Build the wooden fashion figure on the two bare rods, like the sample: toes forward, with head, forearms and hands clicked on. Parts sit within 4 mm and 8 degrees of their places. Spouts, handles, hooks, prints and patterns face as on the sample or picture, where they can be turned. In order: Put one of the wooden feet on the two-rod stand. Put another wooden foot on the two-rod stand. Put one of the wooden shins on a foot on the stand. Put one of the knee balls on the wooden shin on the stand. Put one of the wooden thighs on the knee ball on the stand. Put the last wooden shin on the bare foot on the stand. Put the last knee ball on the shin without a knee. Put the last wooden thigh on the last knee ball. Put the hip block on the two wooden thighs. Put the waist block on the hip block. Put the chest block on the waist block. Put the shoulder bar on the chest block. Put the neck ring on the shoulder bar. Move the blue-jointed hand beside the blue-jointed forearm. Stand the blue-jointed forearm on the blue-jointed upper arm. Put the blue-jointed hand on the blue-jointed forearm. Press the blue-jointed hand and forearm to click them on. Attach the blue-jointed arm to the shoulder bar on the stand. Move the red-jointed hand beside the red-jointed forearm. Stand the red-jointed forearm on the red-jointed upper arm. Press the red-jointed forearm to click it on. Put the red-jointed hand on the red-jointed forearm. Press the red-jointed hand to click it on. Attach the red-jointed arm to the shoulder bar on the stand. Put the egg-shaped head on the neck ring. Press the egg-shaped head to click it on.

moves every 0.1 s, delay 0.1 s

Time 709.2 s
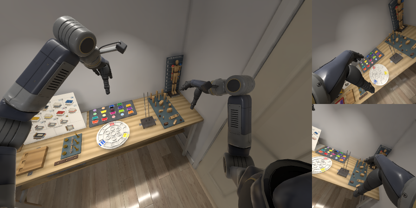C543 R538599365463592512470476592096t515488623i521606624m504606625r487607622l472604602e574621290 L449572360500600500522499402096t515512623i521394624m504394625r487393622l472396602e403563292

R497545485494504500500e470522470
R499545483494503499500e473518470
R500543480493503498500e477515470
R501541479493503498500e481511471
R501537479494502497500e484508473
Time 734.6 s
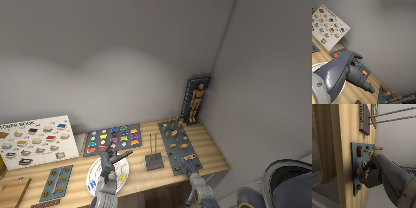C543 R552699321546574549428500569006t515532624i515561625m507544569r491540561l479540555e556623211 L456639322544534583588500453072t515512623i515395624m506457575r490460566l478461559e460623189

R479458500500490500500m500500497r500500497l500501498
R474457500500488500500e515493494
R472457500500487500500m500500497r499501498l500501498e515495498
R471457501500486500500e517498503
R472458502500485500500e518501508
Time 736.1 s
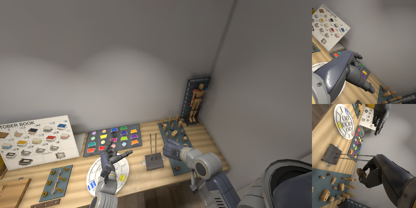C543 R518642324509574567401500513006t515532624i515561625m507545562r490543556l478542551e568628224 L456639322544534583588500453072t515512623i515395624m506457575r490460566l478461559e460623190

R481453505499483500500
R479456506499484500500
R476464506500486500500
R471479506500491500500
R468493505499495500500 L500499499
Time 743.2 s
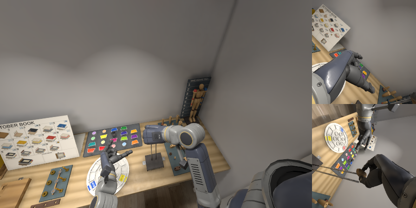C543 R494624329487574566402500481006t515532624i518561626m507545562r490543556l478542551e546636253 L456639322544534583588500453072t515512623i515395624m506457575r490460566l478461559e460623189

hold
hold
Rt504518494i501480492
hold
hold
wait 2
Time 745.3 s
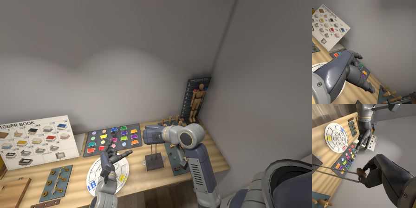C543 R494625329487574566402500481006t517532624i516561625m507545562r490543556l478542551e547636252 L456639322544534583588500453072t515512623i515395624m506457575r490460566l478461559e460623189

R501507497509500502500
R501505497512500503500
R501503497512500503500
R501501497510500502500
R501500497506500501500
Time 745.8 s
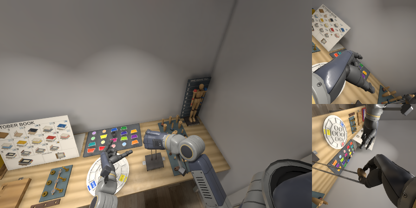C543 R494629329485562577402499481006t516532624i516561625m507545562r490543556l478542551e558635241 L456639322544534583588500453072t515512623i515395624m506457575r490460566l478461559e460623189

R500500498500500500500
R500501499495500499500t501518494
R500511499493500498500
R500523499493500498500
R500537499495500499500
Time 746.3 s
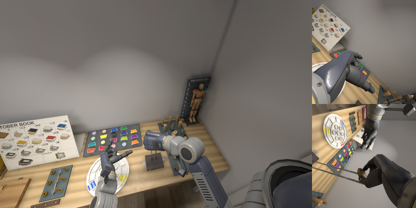C543 R494631329485563576402500481006t516532624i516561625m507545562r490543556l478542551e559635241 L456639322544534583588500453072t515512623i515395624m506457575r490460566l478461559e460623189

R501547499
R501552498
R500552498
R500552499
R500553499
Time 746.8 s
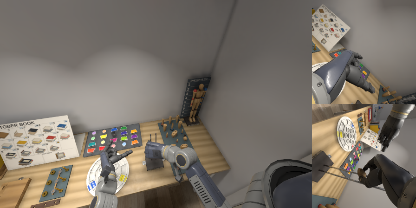C543 R494656329486567573402500481006t516532624i516561625m507545562r490543556l478542551e565632235 L456639322544534583588500453072t515512623i515395624m506457575r490460566l478461559e460623189

R500553499
R500552499
R500551499
R500548499
R500537499
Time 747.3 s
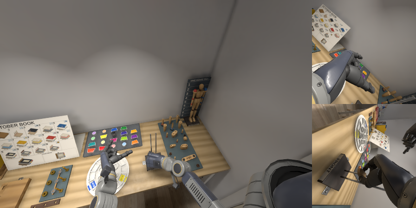C543 R494685329486567573402500481006t516532624i516561625m507545562r490543556l478542551e566632236 L456639322544534583588500453072t515512623i515395624m506457575r490460566l478461559e460623189

R500526499
R500517499
R500509499
R500503499
hold
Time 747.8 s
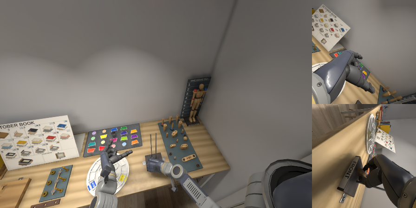C543 R494699329486567573402500481006t515532624i516561625m507545562r490543556l478542551e564633239 L456639322544534583588500453072t515512623i515395624m506457575r490460566l478461559e460623189

hold
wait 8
Rt502517495i503481493
Rt501508498i501491497
Rt500499500i500501500
Rt500499500i500502500
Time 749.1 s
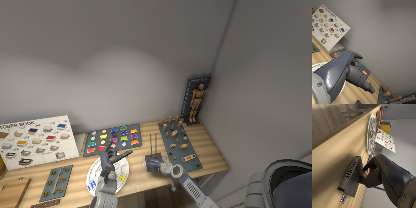C543 R494699329486567573402500481007t515531624i515561625m507545562r490543556l478542551e564634239 L456639322544534583588500453072t515512623i515395624m506457575r490460566l478461559e460623189

Rt500497500i500503500
Rt500497500i500503500
Rt500493500i500507500m500499503r500499502l500499502
Rm500499506r500499504l500499503
Rt500494500r500497505l501498505
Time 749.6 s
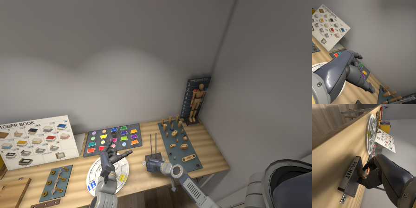C543 R494699329486567573402500481014t516527624i515568626m507544564r490542557l478542552e564634239 L456639322544534583588500453072t515512623i515395624m506457575r490460566l478461559e460623189

R501500500t499494501m499500506r500499506l500499503
Rm499500506l501498504
R502498496t499494501r500501504
R503494489t499493501m500500502r500500502l501499503
R507488481499501501500t499494500m500500502r500500502l500500502
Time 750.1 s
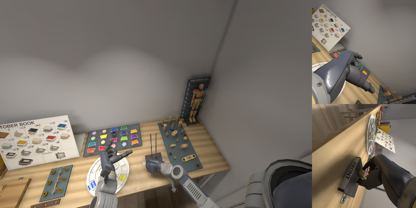C543 R494698328486567573402500481020t515523625i515571626m506543573r490541564l479539558e565633239 L456639322544534583588500453072t515512623i515395624m506457575r490460566l478461559e460623189

R511483475498502502500t499500500r500499501
R518484485496506502500t500503500e520489485
R524490503492510504500
R527494515490512505500
R526496519489513505500
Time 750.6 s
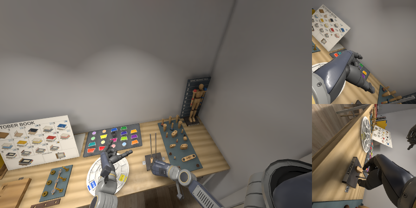C543 R504692323490573568400494493020t515522625i515571626m506543574r490540566l479539559e573629232 L456639322544534583588500453072t515512623i515395624m506457575r490460566l478461559e460623190

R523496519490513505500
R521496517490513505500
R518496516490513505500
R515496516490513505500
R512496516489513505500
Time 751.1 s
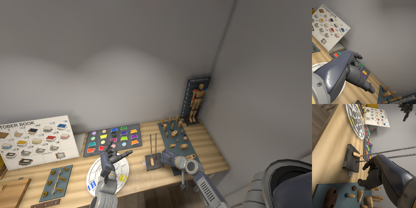C543 R516691332498584554403485519020t515522625i515571626m506543574r490540566l479539559e567631232 L456639322544534583588500453072t515512623i515395624m506457575r490460566l478461559e460623189

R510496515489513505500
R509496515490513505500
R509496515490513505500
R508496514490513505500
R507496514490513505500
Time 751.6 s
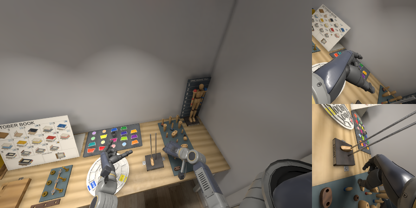C543 R521689340500593536413483545020t515522625i515571626m506543574r490540566l479539559e558634237 L456639322544534583588500453072t515512623i515395624m506457575r490460566l478461559e460623189

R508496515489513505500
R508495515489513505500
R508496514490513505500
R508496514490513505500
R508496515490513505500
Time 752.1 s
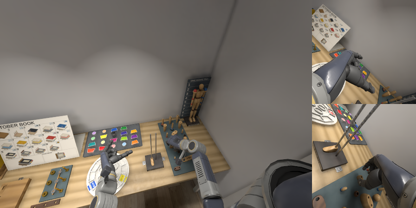C543 R525687348497599517428486568020t515522625i515571626m506543574r490540566l479539559e550636246 L456639322544534583588500453072t515512623i515395624m506457575r490460566l478461559e460623189

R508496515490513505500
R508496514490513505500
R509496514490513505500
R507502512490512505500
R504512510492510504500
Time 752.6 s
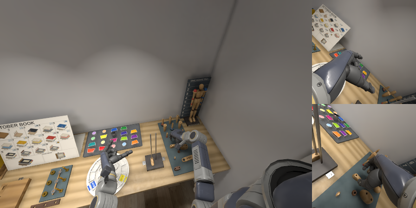C543 R530686355489599499449495586020t515522625i515571626m506543574r490540566l479539559e542636258 L456639322544534583588500453072t515512623i515395624m506457575r490460566l478461559e460623189

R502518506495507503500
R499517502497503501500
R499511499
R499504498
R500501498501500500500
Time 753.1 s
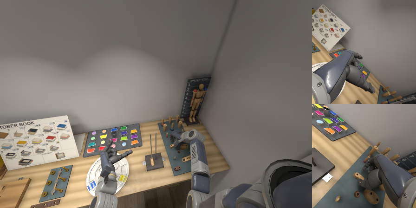C543 R530694357485599492456501590020t515522625i515571626m506543574r490540566l479539559e539635264 L456639322544534583588500453072t515512623i515395624m506457575r490460566l478461559e460623189

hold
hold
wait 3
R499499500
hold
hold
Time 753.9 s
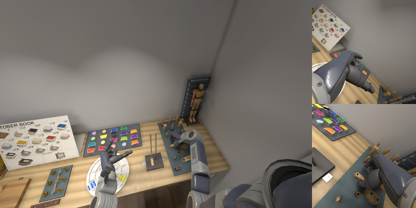C543 R530694357485599493456500590020t515522625i515571626m506543574r490540566l479539559e539635264 L456639322544534583588500453072t515512623i515395624m506457575r490460566l478461559e460623189

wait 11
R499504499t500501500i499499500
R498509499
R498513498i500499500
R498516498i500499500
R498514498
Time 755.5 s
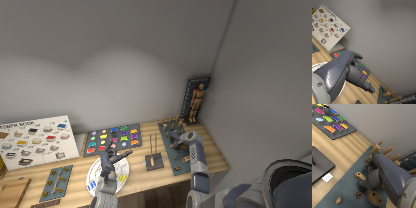C543 R529697357485599492456500590019t515523625i515571626m506543574r490540566l479539559e539635264 L456639322544534583588500453072t515512623i515395624m506457575r490460566l478461559e460623189

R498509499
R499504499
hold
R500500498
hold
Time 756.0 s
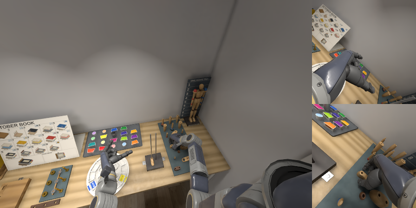C543 R528702357485599493456500590019t515523625i515571626m506543574r490540566l479539559e539635265 L456639322544534583588500453072t515512623i515395624m506457575r490460566l478461559e460623189

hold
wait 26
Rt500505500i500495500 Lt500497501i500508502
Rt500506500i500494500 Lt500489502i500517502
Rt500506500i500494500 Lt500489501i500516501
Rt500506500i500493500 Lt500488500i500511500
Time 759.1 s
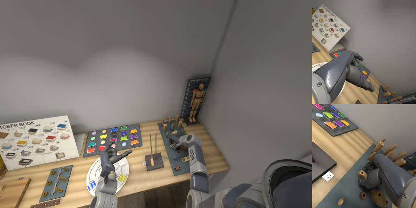C543 R528702357485599493456500590012t515528625i515566626m506543574r490540566l479539559e539635264 L456639322544534583588500453059t515506625i515407626m506457575r490460566l478461559e460623189

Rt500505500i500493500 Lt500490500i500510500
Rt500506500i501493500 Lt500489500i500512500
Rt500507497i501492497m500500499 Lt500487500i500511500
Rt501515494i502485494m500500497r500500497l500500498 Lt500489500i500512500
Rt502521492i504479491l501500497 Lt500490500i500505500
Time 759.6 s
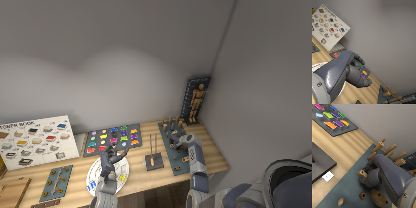C543 R528702357485599493456500590007t515531625i515562626m506543574r490540566l479539559e539635264 L456639322544534583588500453033t515488625i515424626m506457575r490460566l478461559e460623189

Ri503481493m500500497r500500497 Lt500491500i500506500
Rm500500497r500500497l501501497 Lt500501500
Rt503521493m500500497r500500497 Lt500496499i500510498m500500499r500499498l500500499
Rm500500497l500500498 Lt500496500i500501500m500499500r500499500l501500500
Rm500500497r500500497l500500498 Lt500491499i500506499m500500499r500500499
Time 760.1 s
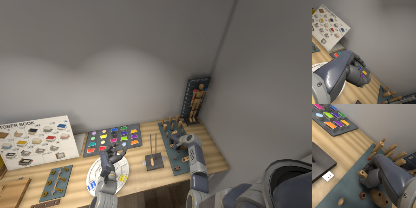C543 R528702357485599493456500590006t515531624i515561625m506544569r491540561l479540555e539635264 L456639322544534583588500453020t515480624i515434625m506457574r490460566l478461559e460623189

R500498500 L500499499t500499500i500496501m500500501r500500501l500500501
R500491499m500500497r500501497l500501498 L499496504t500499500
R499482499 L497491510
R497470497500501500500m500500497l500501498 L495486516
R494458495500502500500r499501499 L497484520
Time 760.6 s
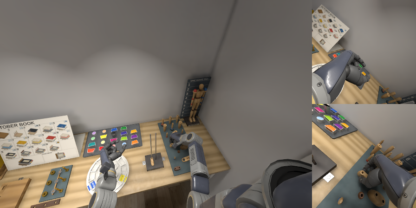C543 R528697357485599493456500590006t515531624i515561625m506544565r491541557l479541552e539635263 L455636325544534583588500453017t515476624i515431626m506457575r490460566l478461560e457625191

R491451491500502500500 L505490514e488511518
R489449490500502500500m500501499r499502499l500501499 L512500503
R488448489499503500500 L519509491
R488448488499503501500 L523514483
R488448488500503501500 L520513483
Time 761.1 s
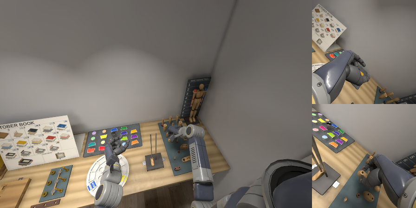C543 R523670352485599493461500592007t515531624i515561625m506545563r490542556l478542551e542636257 L461636328544535583588500453017t515476624i515431626m506457575r490460566l478461560e454628197

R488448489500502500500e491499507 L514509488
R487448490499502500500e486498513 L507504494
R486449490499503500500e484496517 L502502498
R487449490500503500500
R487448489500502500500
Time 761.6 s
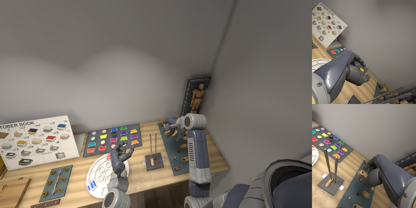C543 R516642347484599494466500594007t515531624i515561625m506545563r490543556l478542551e537635262 L466639324544534583588500453017t515476624i515431626m506457575r490460566l478461560e459625192

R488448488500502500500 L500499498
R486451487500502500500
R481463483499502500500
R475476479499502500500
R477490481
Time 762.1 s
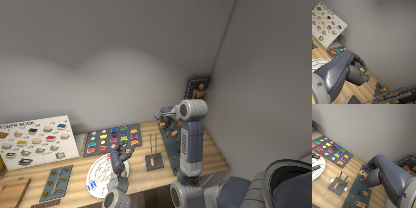C543 R507618339484599495470500595007t515531624i515561625m506545563r490543556l478542551e527630274 L466639324544534583588500453017t515476624i515431626m506457575r490460566l478461560e459624192

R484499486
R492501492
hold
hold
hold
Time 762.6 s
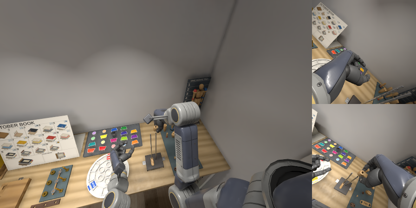C543 R501617335484599495471500596007t515531624i515561625m506545563r490543556l478542551e525630272 L466639324544534583588500453017t515476624i515431626m506457575r490460566l478461560e459625192

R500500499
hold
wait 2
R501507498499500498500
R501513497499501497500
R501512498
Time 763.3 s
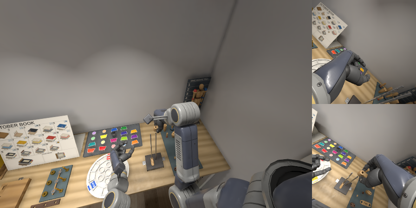C543 R501618334485599494471501596007t515531624i515561625m506545563r490543556l478542551e526631271 L466639324544534583588500453017t515476624i515431626m506457575r490460566l478461560e459625192

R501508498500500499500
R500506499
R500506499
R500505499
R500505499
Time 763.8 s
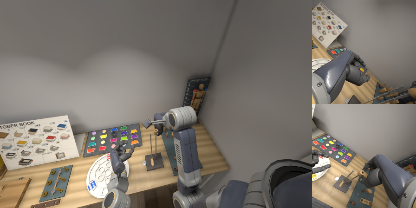C543 R501623334487599494471502596007t515531624i515561625m506545563r490543556l478542551e529632267 L466639324544534583588500453017t515476624i515431626m506457575r490460566l478461560e459625192

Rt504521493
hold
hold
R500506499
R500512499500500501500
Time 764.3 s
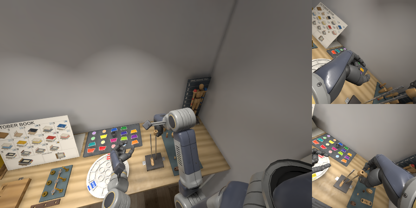C543 R501625334487599494471502596006t516532624i515561625m506545563r490543556l478542551e530633266 L466639324544534583588500453017t515476624i515431626m506457575r490460566l478461560e459625192

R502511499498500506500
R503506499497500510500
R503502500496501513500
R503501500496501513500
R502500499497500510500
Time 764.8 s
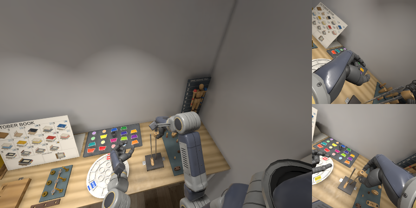C543 R501629334474596489471503596007t516531624i515561625m506545563r490543556l478542551e535635262 L466639324544534583588500453017t515476624i515431626m506457575r490460566l478461560e459625192

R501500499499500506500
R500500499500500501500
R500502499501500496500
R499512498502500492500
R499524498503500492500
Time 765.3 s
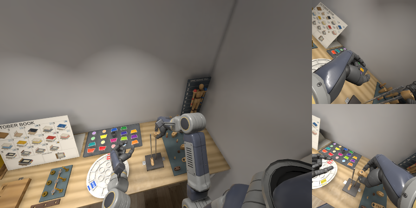C543 R502629334467594488471503596006t517532624i515561625m506545563r490543556l478542551e536635262 L466639324544534583588500453017t515476624i515431626m506457575r490460566l478461560e458625192

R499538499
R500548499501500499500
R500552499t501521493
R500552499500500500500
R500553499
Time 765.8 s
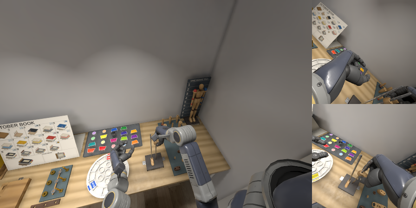C543 R501651334474596490471502596006t516532624i515561625m506545563r490543556l478542551e548636250 L466639324544534583588500453017t515476624i515431626m506457575r490460566l478461560e458625192

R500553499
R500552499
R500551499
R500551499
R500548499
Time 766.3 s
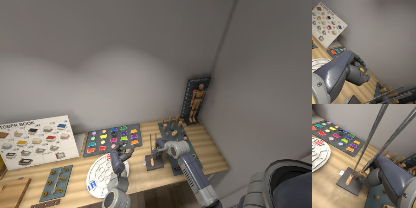C543 R501680334474596489471503596006t516532624i515561626m506545563r490543556l478542551e555636244 L466639324544534583588500453017t515476624i515431626m506457575r490460566l478461560e458625192

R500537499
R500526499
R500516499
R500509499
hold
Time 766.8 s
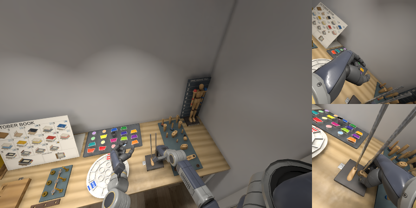C543 R501699334474596490471503596006t516532624i515561626m506545563r490543556l478542551e555636245 L466639324544534583588500453017t515476624i515431626m506457575r490460566l478461560e459625192

hold
hold
Rt501515495i503485495
Rt500505499i501495499
Rt500499500i500501500
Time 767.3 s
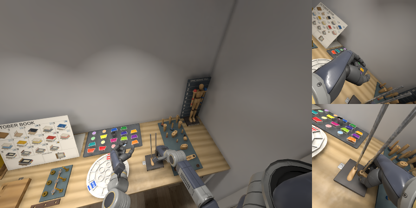C543 R501699334474596490471502596007t516531624i516561626m506545563r490543556l478542551e554636245 L466639324544534583588500453017t515476624i515431626m506457575r490460566l478461560e459625192

Rt500498500i499502500
Rt500497500i499504500
Rt500497500i499505500
R501501499t500493500i500510500m500498503r500500503l500498504
Ri500511500m500497505r500499504l500499503
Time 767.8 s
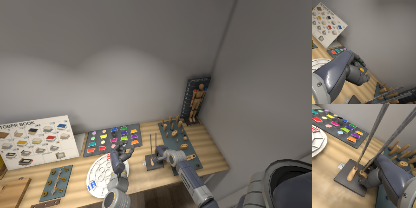C543 R501700334474596490471502596012t516528625i515563625m506545563r490543556l478542551e555636245 L466639324544534583588500453017t515476624i515431626m506457575r490460566l478461560e459625192

Rt499493499i500510500m500500506r500498507l501498506
Ri499507500m500500506r500499504l500500503
Rm500501506r500501504l500500503
R504500497t500504500i500502501m500500505r500499504l501499503
R508500495t501512498i501492499m500500501r500499502l501499502
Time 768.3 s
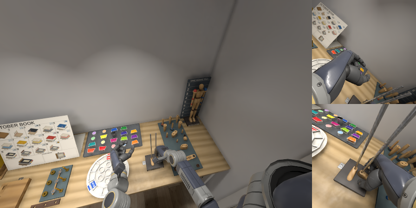C543 R501700334474596490471502596023t515520624i515573625m506543572r490542563l478540557e555636245 L466639324544534583588500453017t515476624i515431626m506457575r490460566l478461560e459625192

R510500494t501519497i502483497m500500497r500500498l501500498
R511500493t501519495i502481495r500500497e511498495
R511499493t501514497i502486497m500500497r500500497
R511499491t499503500i501493499m500500497r500500497l501501498
R509500487t497492503i499502501m500500497l500501498
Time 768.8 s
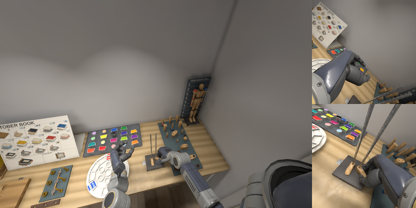C543 R507699331474596490472502596003t518537622i516566625m506543570r490541562l479540556e559635242 L466639324544534583588500453017t515476624i515431626m506457575r490460566l478461560e459625192

R506502485t497489503i499503501m500500497r500500497
R502501486m500501500r500501500l500499501
R498500488t500493500i500503500m500500504r500500504l500499503
R496500489i499502500m500500506
R495500490t500497500m500500505r500500502
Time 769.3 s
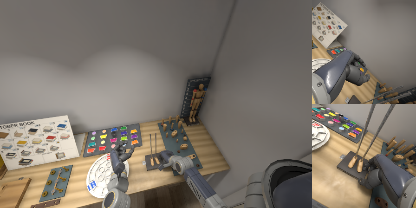C543 R508699325474596490471502596017t515525624i515570625m507543569r490541562l478540556e564633238 L466639324544534583588500453017t515476624i515431626m506457575r490460566l478461560e458625192

Rr500500502l500500502
R499500497m500500502r500500502
hold
Rr500500502l501500501
Rr500499501
